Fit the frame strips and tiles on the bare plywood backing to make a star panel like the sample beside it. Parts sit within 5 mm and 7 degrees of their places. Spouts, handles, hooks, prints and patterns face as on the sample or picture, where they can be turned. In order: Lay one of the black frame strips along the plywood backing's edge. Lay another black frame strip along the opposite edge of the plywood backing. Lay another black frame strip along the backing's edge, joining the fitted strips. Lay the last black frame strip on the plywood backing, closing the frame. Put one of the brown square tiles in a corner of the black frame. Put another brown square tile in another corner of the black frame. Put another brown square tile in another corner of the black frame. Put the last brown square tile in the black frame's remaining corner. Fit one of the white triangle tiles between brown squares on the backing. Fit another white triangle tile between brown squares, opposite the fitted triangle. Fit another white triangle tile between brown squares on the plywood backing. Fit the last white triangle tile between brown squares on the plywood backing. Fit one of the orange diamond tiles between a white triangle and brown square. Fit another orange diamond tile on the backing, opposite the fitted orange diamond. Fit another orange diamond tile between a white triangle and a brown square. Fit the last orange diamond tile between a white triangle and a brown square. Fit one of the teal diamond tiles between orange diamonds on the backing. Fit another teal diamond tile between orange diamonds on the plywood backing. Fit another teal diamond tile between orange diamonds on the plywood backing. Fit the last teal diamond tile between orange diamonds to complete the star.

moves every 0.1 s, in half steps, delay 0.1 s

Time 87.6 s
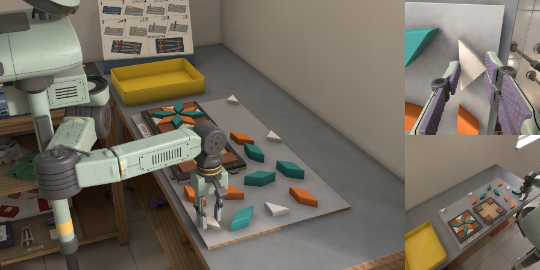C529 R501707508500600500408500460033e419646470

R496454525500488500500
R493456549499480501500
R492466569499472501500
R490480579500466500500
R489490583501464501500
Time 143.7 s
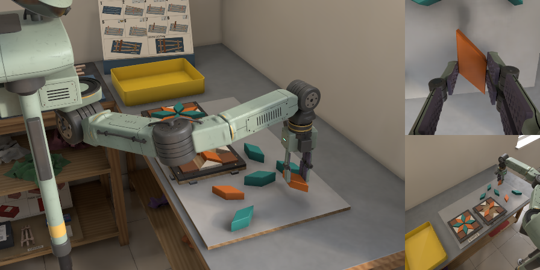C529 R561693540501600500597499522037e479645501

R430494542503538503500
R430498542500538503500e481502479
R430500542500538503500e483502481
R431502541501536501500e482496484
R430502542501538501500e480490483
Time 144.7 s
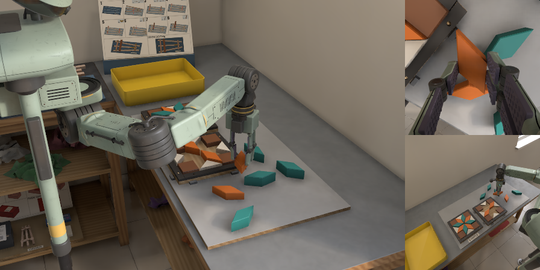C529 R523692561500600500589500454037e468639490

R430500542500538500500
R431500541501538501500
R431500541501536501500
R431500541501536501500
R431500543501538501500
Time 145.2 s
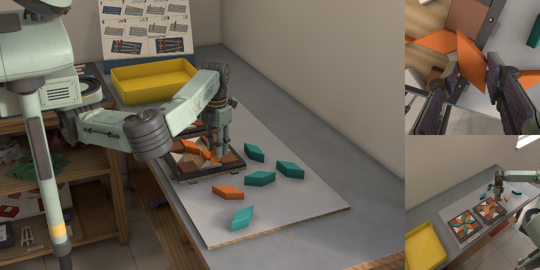C529 R504692572501600500568499427037e466634491

R433504542501538501500
R440510535500532500500
R447514531501528501500e515500513
R462514524501522501500e519520509
R478510514501514501500e517524504
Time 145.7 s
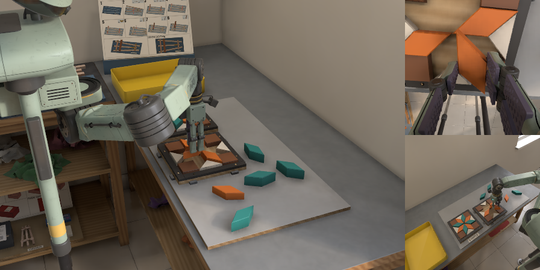C529 R487693582500600500542499409037e468628494

Re508516500
R497500500
hold
R500500500
hold
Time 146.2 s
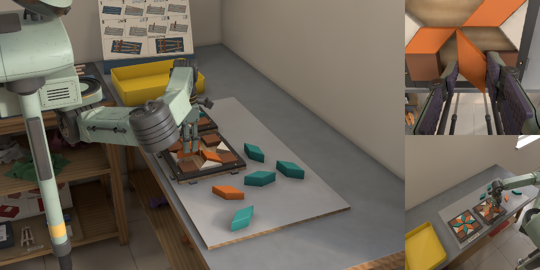C529 R484695584500600500537500407037e470632495

hold
R500502500
R501506499
R503510500
R500512500
R500512500
R500512500
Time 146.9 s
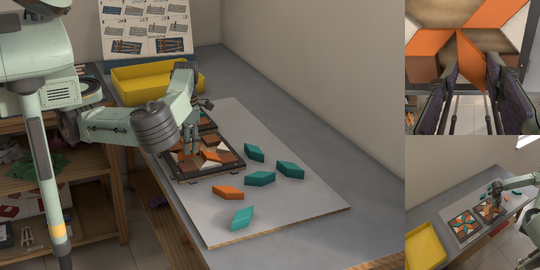C529 R484697584500600500537500407037e470632495

R500512500
R500510500
R500510500
R499512501
R499512501
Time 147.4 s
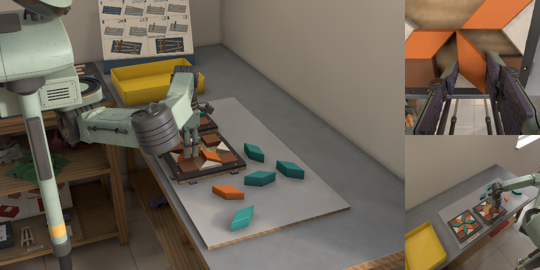C529 R484700584500600500537500407037e471633495

R499510499
R500510497
R500510497
R499506499500498500500
R500500500500500500500
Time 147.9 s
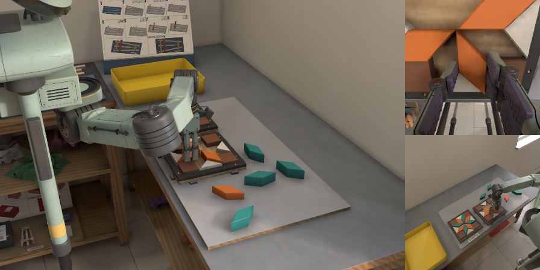C529 R484703584500600500537500407037e471635495

hold
hold
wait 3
R500500500500500500510
R500500500500498500509
hold
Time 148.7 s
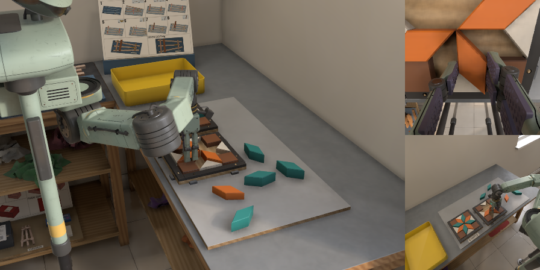C529 R484703584500600500537500407037e471635495

hold
hold
hold
R500492500
R501482499500502500506
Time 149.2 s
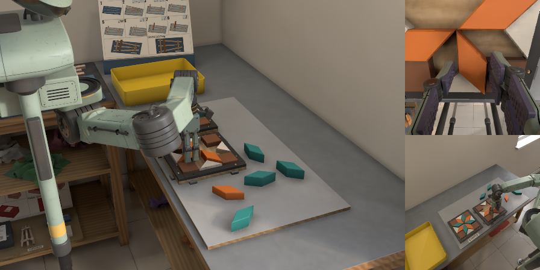C529 R484702584500600500538500407046e471634495

R506472489500504500500
R517468477500506500500
R532472458500510500500
R543482440500514500500
R550492430500516500500
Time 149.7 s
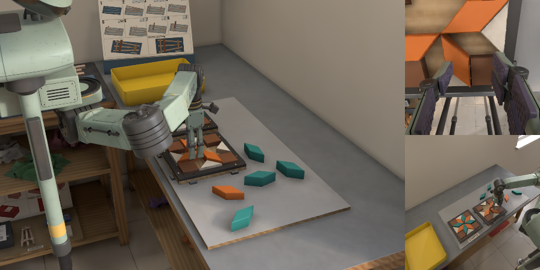C529 R489696577500600500532500405052e466633491

R553496425499518499500
R553500425497518500500
R552500426499518499500
R555506426500518500500
R553512425500518500500
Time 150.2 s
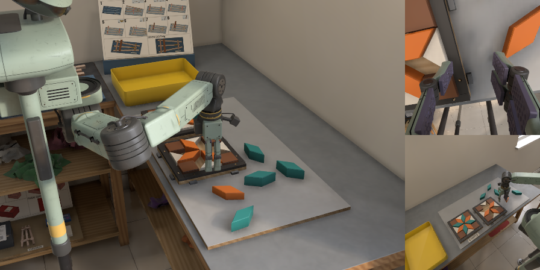C529 R503695557500600500516500401052e455635482

R549520432499516499500
R542524443499514499500
R529522460499510499500
R517516477
R508506490499502499500
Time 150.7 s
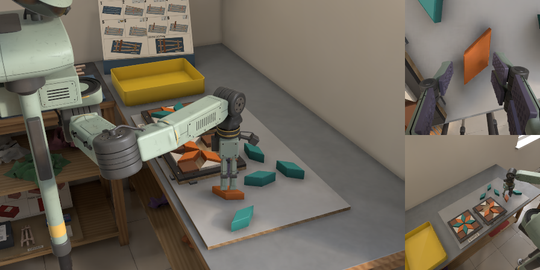C529 R515701542500600500503500400053e450639478

hold
hold
hold
R500508500
R500516500
R499520501e504518499
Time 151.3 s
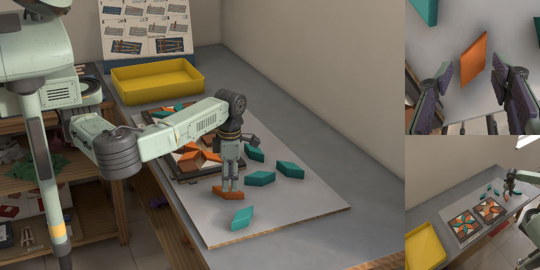C529 R515702541500600500503500400052e450640478

R499520501500500500490
R500516500
R500510500
hold
hold
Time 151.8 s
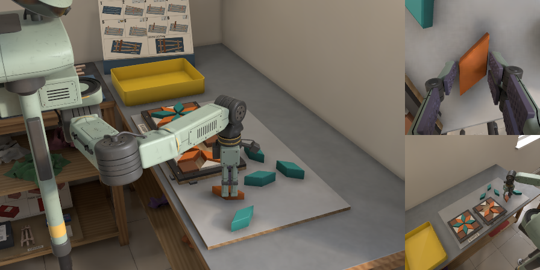C529 R515706541500600500503500400042e451643478

R500500500500500500487
hold
hold
hold
hold
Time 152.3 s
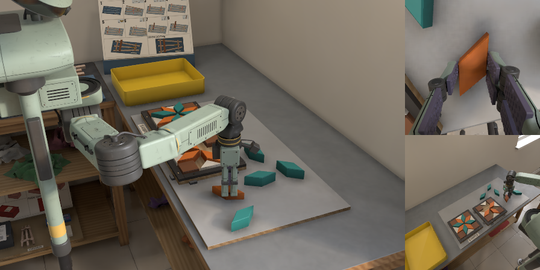C529 R515706541500600500503500400038e451643478

hold
hold
hold
R500490500
R500478503
R498462510500494500500
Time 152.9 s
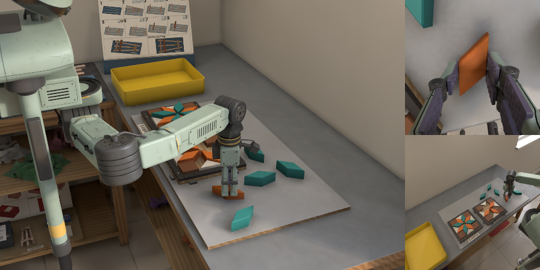C529 R515705542500600500503500400037e451642478

R498450521500488500500
R494450538500480500500
R489458553499472501500
R487472566499466501500
R487484569501462501500
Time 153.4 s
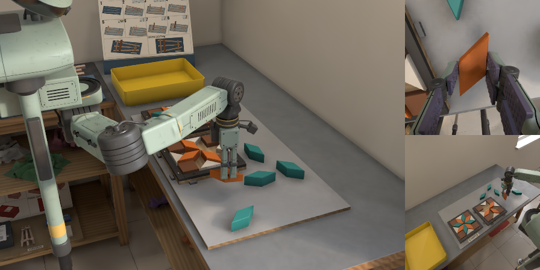C529 R513693551500600499520499402037e456636483

R487494569501462501500
R487498566500464500500
R487500569501464499500
R485500570503464500500
R487500569501464501500
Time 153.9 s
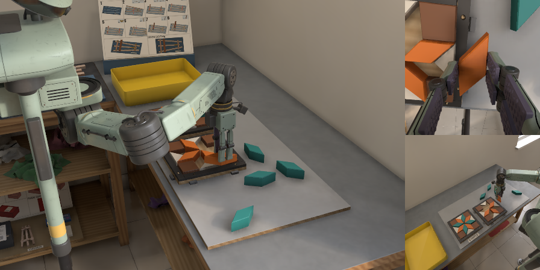C529 R510691568500600499550499413037e465636489

R487500569500462500500
R487502566500464500500
R487500569500464500500
R488502567500464500500
R487504566501464499500
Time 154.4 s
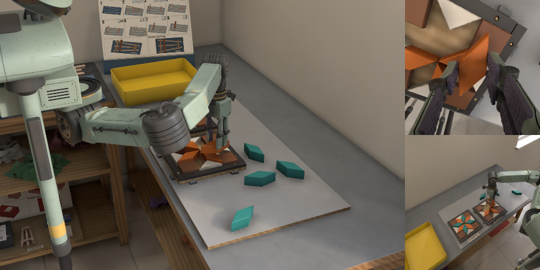C529 R506692588500600499578499438037e480636504

R487510560503468500500
R489514550501472501500
R493514536500480500500
R496510522500488500500
hold
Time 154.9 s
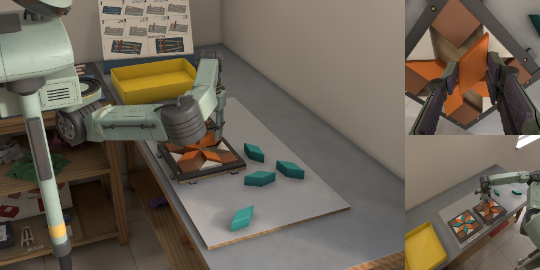C529 R503694601500600499591500458037e486637512

hold
R500500500
hold
hold
R501504499
R501508499
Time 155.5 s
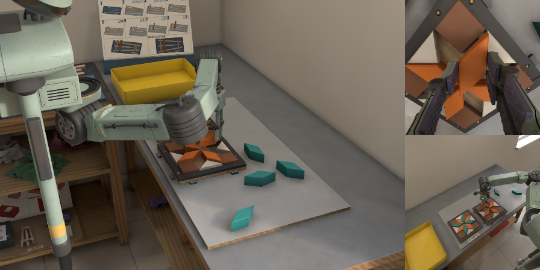C529 R503695602500600500592500460037e487638514

R501512499
R500512500
R500510500
R500510500
R500510500
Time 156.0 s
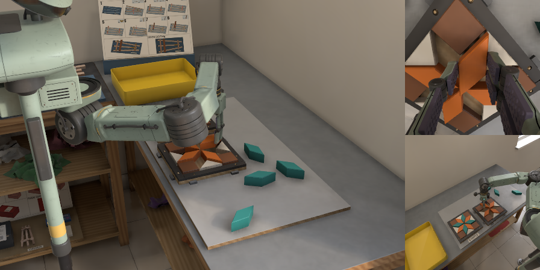C529 R503698602500600500592500460037e487639513

R500510500
R500510500
R500512500
R500512500
R500510500
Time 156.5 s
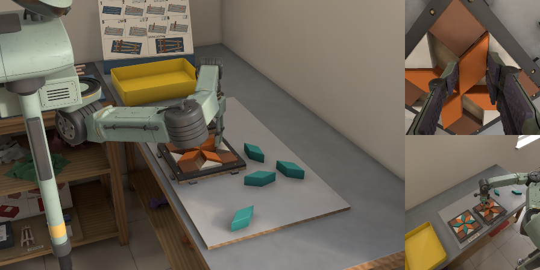C529 R503701602500600500592500460037e487640513

R500508500
R500508500
hold
hold
R501502501500498500500
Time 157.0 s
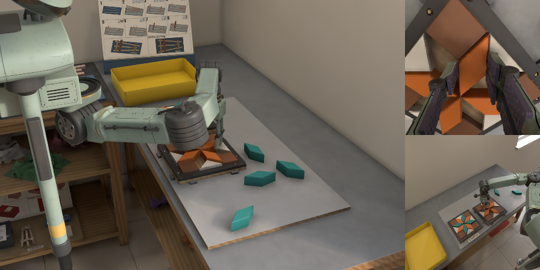C529 R503703602500600500592500460037e487641513

hold
R500502500500500500510
R500500500500500500509
hold
hold
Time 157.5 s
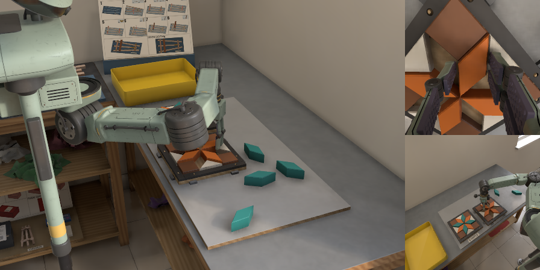C529 R503703602500600500592500461047e487641513

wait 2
R500492500e501504501
R501482499500502500506
R508470490500504500500
R517464480500508500500
R530470462500514500500
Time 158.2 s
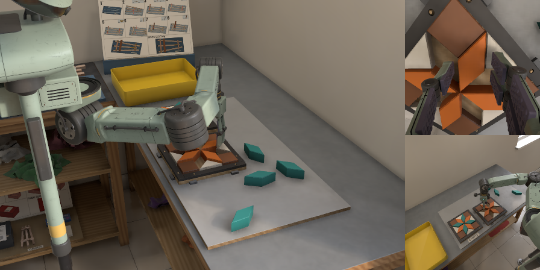C529 R504698601500600500591500459053e486640512

R544478447500518500500
R551488437500522500500
R554496435500524500500
R554500435500524500500
R553500436500524500500
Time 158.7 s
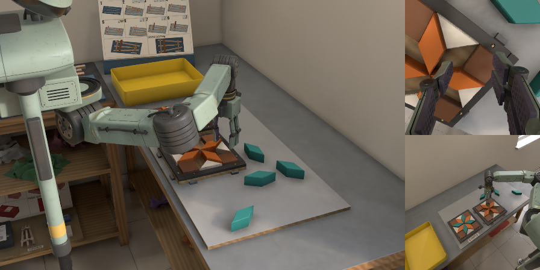C529 R517694586500600500582500443053e479639502

R554500435499524499500
R556500433499524499500
R554502435500524500500
R551508437500524500500
R547516441499522499500
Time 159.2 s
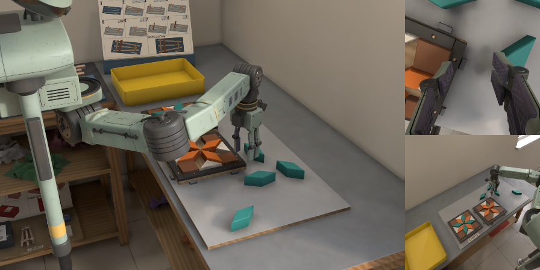C529 R530694570500600501569500427053e476640498

R541520450499518499500
R530518465499512499500
R519514480499506499500
R509506492500502500500
R501502499500502500500
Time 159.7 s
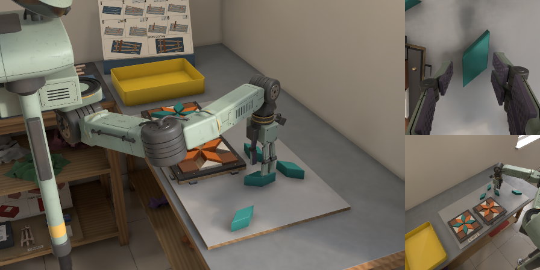C529 R540699558500600500557500418053e474642496

hold
hold
R500508500
R500516500
R499520499
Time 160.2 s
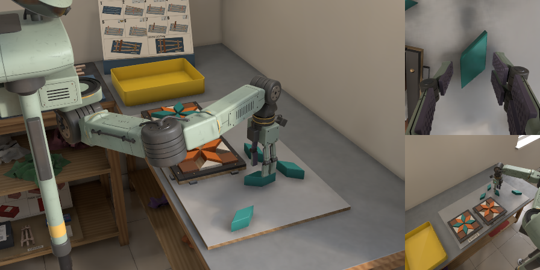C529 R540699558500600500557500418052e475643496

R499518499500498500490
R500514500
R500508500500500500500
R500504500
hold
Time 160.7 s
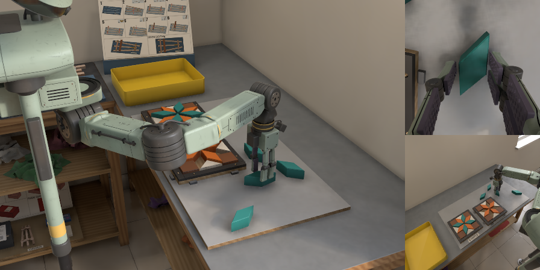C529 R540704558500600500557500418042e475645495

R500500500500500500487
hold
hold
hold
hold
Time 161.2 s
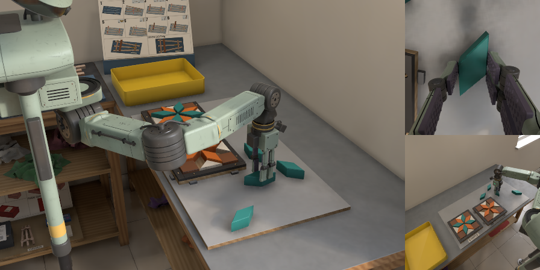C529 R540704558500600500557500418038e475645495

hold
hold
hold
R500490500
R499478501
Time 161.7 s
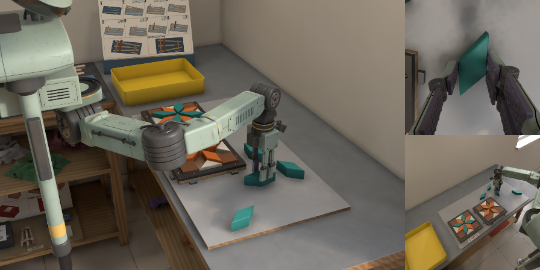C529 R540704558500600500557500418037e475645495

R488462508500502500490
R474448516
R449448530500506500500
R430458542500508500500e487476495
R420474548500508500500e490486495
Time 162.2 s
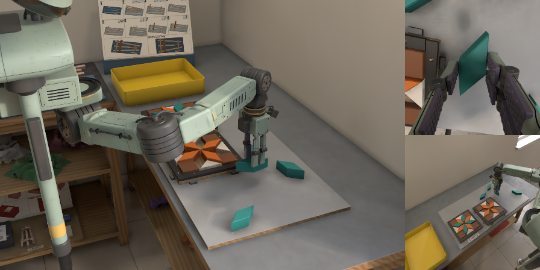C529 R530691564501600500554499416037e472638494

R417484551500510503500e493484498
R414494554500510503500
R414498554501510501500
R412500552501510501500
R411500554501510501500
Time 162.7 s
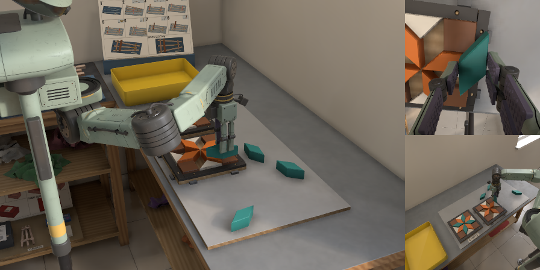C529 R509689577501600500547499412037e471634495

R415502552501510501500
R414506554501510501500
R423510549501508501500
R433514542501506501500
R453514529501504501500
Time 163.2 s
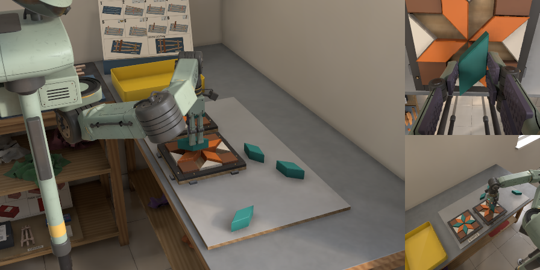C529 R485691591501600500539500408037e474627501

R471512518501504501500
R488506508
hold
hold
hold
R500504500
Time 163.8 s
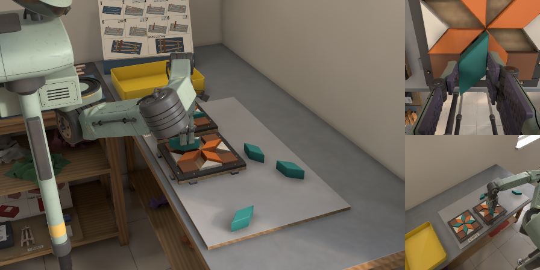C529 R481693593500600500537500407037e475627503

R500508500
R500510500
R500510500
R500512500
R500512500
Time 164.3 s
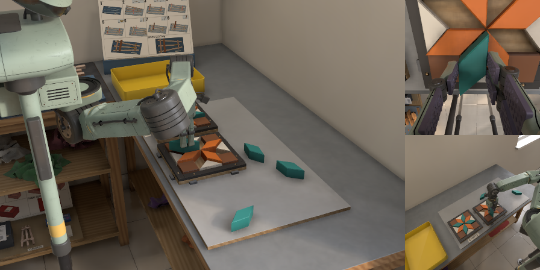C529 R481695593500600500537500407037e475628503

R500510500
R500510500
R500510500
R500510500
R500512500
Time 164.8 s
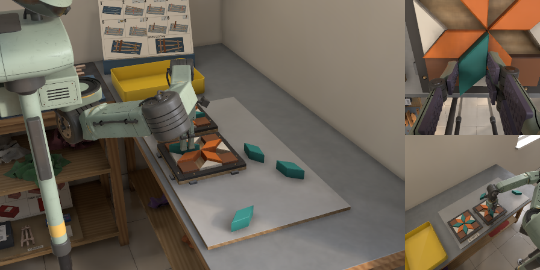C529 R481698593500600500537500407037e476629503

R500512500
R500510500
R500508500
hold
hold
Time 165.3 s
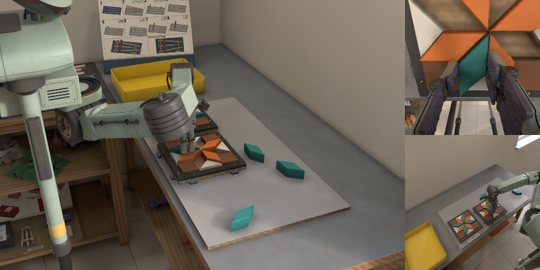C529 R481701593500600500537500407037e477630503

R500500500499500501510
R500500500500500500509
R500500500500500500500
hold
hold
hold
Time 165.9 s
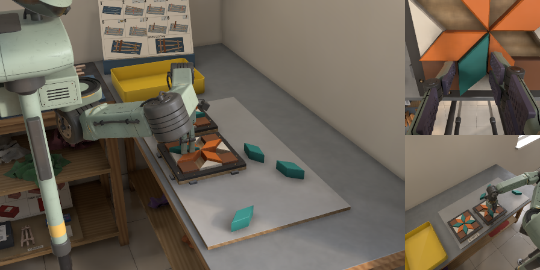C529 R481701593500600500537500407046e477630503

R500490500
R500480500500500500506
R502468496500498500500
R506462489500496500500
R517464468500490500500
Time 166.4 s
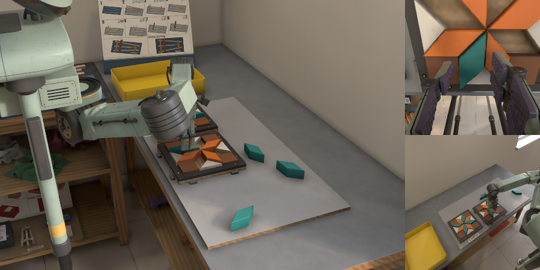C529 R481696593500600500538500408052e476628503

R528474445500484500500
R538486423500476500500e454536437
R546494407500472500500
R552498402500470500500
R552500399497470500500
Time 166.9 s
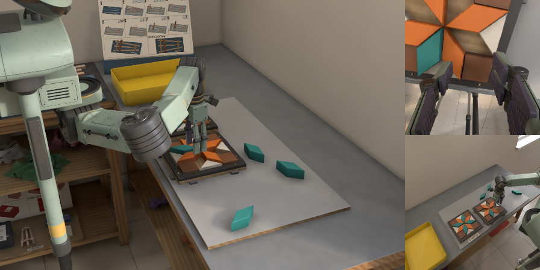C529 R491690574500600501555501416052e465634490

R550500401497470500500
R549500402497470500500
R550502401499468499500
R550502403500470500500e453498478
R550502403499470501500e457486482
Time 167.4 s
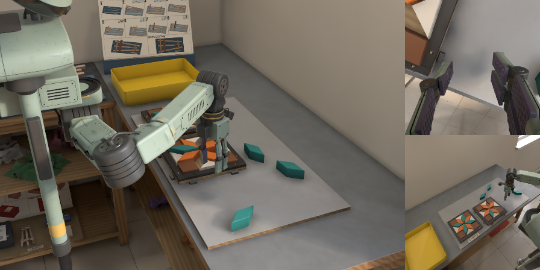C529 R505691548500600501576501436052e451643478

R550500401499470499500e468504486
R549510402499470499500
R550520403499470499500
R544530414499472499500
R538534428499476499500
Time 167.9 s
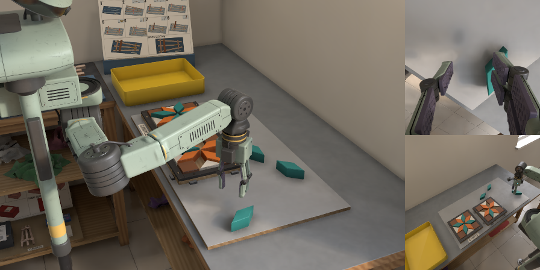C529 R518693521500600501591501459052e443646474

R528528448499482499500
R518516470499490499500
R511506488
R503502497
hold
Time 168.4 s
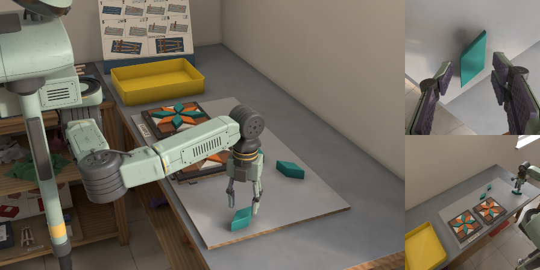C529 R523698511500600500595500469052e442650473

hold
R501508501
R501516501
R499522501
R499520499499500501490
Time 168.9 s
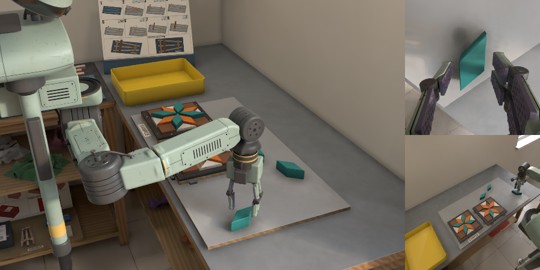C529 R524701511500600500595500469052e442651473

R500516500
R501510501
hold
hold
R500500500501500499487
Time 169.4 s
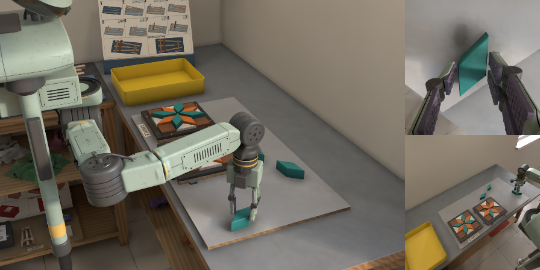C529 R523704511500600500595500469042e442652473

hold
hold
hold
hold
hold
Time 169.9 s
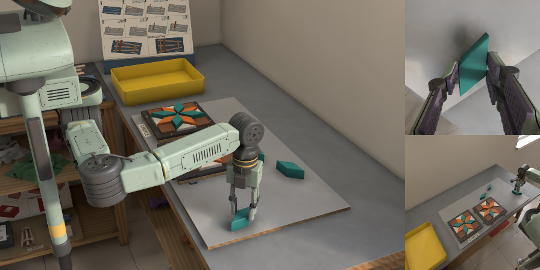C529 R523704511500600500595500469038e442653473

hold
hold
R500490500
R499478501500498500500
R495462513500496500500
R489450526499492501500
